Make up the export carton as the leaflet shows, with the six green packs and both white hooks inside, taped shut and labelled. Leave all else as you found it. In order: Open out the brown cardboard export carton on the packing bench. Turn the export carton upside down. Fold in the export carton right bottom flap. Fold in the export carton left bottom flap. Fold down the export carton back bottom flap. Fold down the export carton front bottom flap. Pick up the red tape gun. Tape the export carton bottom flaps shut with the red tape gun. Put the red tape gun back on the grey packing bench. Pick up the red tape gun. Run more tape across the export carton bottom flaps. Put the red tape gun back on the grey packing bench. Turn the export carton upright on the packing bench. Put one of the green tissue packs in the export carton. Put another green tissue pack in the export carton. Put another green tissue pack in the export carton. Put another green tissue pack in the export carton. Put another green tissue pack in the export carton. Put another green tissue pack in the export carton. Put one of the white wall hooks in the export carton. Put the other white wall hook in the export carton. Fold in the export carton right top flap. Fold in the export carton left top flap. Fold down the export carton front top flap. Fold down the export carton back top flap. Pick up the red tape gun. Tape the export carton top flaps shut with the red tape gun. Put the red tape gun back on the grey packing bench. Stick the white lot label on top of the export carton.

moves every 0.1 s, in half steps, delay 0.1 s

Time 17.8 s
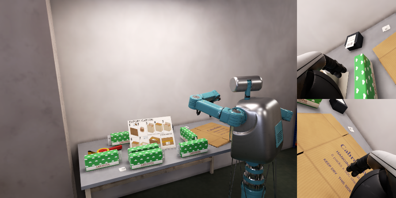C513 R714678718500600500431500572096t515488623i521606624m504606625e787644657 L617640682500600500569500428096t515512623i521394624m504394625e579594616

hold
E501490
E503465
E505436
E506416
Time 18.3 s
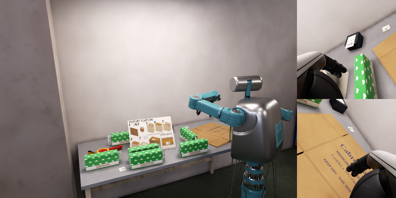C513 R714678718500600500431500572096t515488623i521606624m504606625e787644657 L617640682500600500569500428096t515512623i521394624m504394625e579594616

E506417
E504440
hold
hold
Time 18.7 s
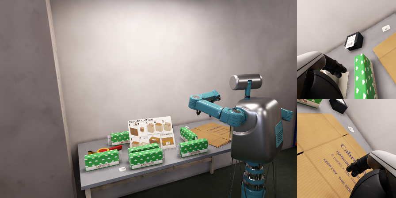C513 R714678718500600500431500572096t515488623i521606624m504606625e787644657 L617640682500600500569500428096t515512623i521394624m504394625e579594616

hold
hold
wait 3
E512500
E538500
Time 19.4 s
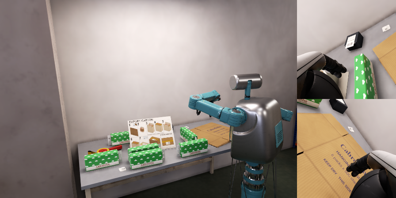C513 R714678718500600500431500572096t515488623i521606624m504606625e787644657 L617640682500600500569500428096t515512623i521394624m504394625e579594616

E571500
E601500
E617500
E617500
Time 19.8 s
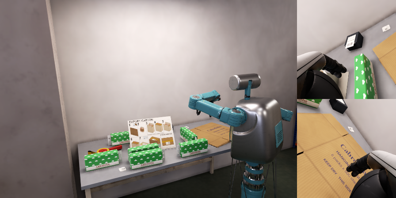C513 R715678718500600500431500572096t515488623i521606624m504606625e787644657 L617640682500600500569500428096t515512623i521394624m504394625e579594616

E598500
E566500
hold
hold
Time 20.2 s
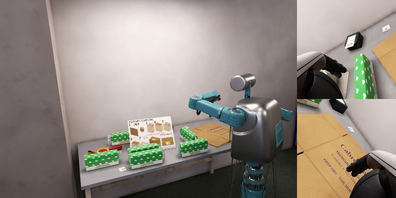C513 R714678718500600500431500572096t515488623i521606624m504606625e787644657 L617640682500600500569500428096t515512623i521394624m504394625e579594616

hold
hold
hold
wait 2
E511500
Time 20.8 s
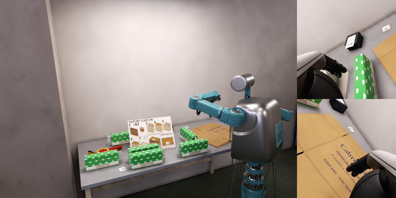C513 R715678718500600500431500572096t515488623i521606624m504606625e787644657 L617640682500600500569500428096t515512623i521394624m504394625e579594616

E537500
E571500
E601500
E617500
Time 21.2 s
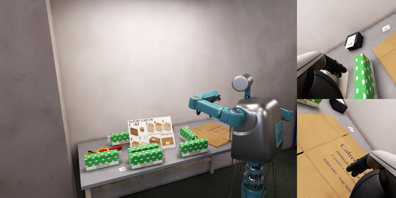C513 R715678718500600500431500572096t515488623i521606624m504606625e787644657 L617640682500600500569500428096t515512623i521394624m504394625e579594616

E616500
E598500
E565500
hold
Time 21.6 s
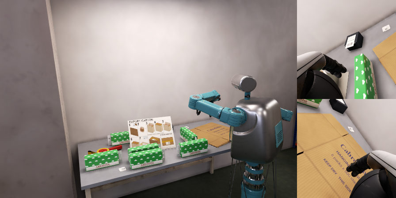C513 R714678718500600500431500572096t515488623i521606624m504606625e787644657 L617640682500600500569500428096t515512623i521394624m504394625e579594616

hold
hold
hold
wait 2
R494490508500498500500 L490492496500502498500
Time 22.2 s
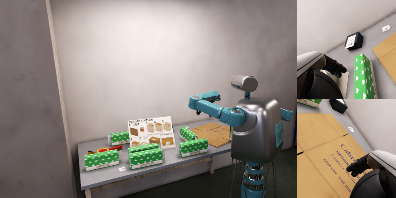C513 R715678718500600500431500572096t515488623i521606624m504606625e787644657 L617640682500600500569500428096t515512623i521394624m504394625e579594616

R484478520500496500500 L478480490498504496500
R471462535500494502500 L458466481498506494500
R461448547500492504500 L443454475496508492500
R455434551502490502500 L433448467498510492500
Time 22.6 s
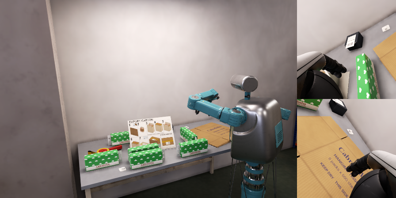C513 R711674722499600500429500570096t515488623i521606624m504606625e786642665 L613636680503600499567498426096t515512623i521394624m504394625e575593611

R451426549502490502500 L429446464498510494500
R447422541502490504500 L429448460500512494500
R445420535502490504500 L433450457500512496500
R445418527502490502500 L435454453502510498500e472494427
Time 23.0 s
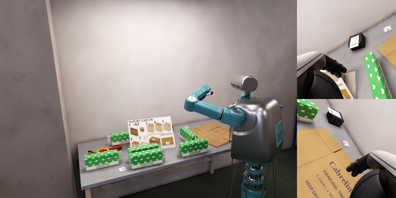C513 R701658732497600501424498565096t515488623i521606624m504606625e782633685 L598625672508600498561493421096t515512623i521394624m504394625e566592596

R444416521502492502500 L437456451502510498500e476494426
R444416513502492504500 L439456449504510500500
R442416505502490504500 L439460447504510502500
R442414497502490504500 L441462445504510502500
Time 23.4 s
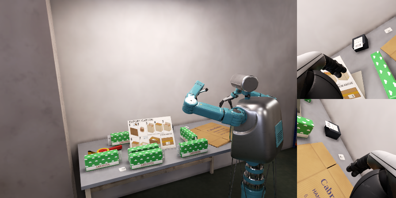C513 R688640737496600502420495560096t515488623i521606624m504606625e774618699 L585615662509600499554495416096t515512623i521394624m504394625e561591581

R442414491502492502500 L445462441504510504500
R444416483502492502500e459432529 L449464439504508506500
R443418477502490502500e454436523 L451466437504508506500e497502432
R445420471502490502500 L453468437504508506500
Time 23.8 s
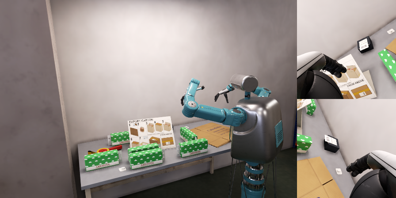C513 R676622735494600503416493554096t515488623i521606624m504606625e765602707 L573607649506600503548499412096t515512623i521394624m504394625e559593566

R445418465502492502500 L455468435506508508500
R449426461502492502500 L461470437504508510500
R453434463502492502500 L465474443504506510500
R465452471502494500500 L475482457502504506500
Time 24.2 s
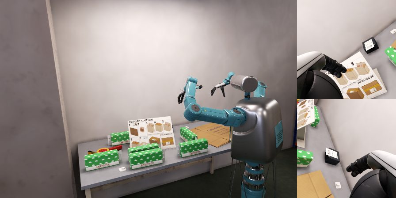C513 R664605727493600504413492548096t515488623i521606624m504606625e755587709 L563600635500600506542506409096t515512623i521394624m504394625e559595552

R478470480500496500500 L483488472502504504500
R490486492 L492494486
R498496500500498502500
hold
